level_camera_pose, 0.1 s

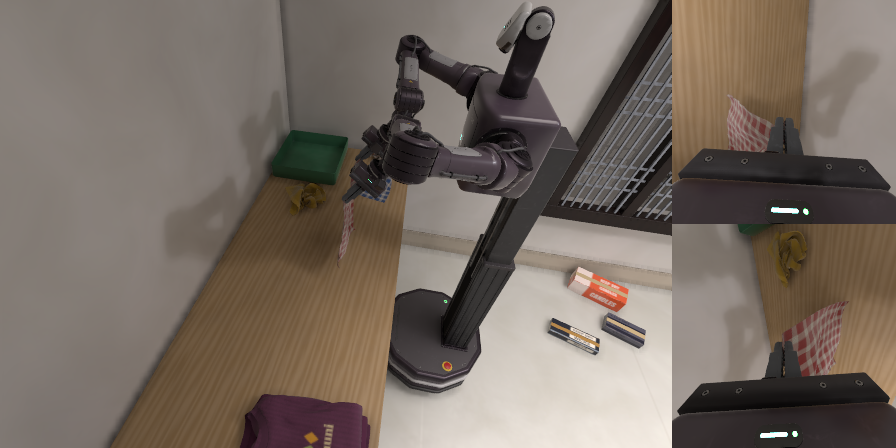R 102 720 1067, -61 78 10, 76 62 -19, 2. L 50 714 835, -64 77 -3, -76 -62 22, 2. Base. Camera 1145, 2 70 71, 100 -2 0
R526680517439578510576562481002 L513679459436577497424438522002 B500500500

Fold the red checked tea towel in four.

R526679517440579512577561483000 L513679459437577497424439522000
